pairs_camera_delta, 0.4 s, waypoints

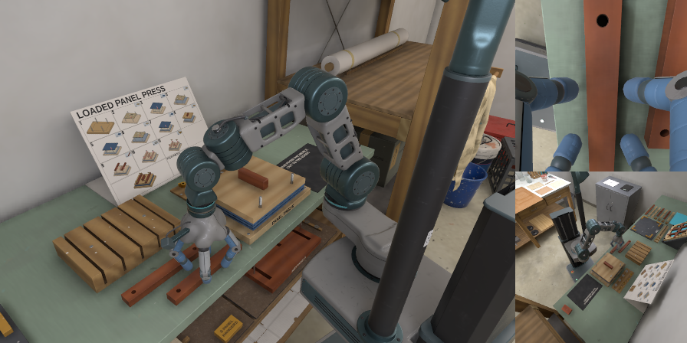R -120 214 834, -1 84 54, -12 -54 83, 65, tips 0 -42 157, 42 0 157, 0 42 157, -42 0 157. Base. Camera 666, 2 -84 -54

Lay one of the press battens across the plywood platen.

position x=+0 y=+13 z=+8 rotation rx=-0.4 ry=-0.2 rz=+0.3 grip=-35 thumb thumb_x=+0 thumb_y=+14 thumb_z=+0 index index_x=-14 index_y=+0 index_z=-1 middle middle_x=+0 middle_y=-15 middle_z=-1 ring ring_x=+15 ring_y=+0 ring_z=-1 | base forward=+0 left=+0 turn_left=+0.0
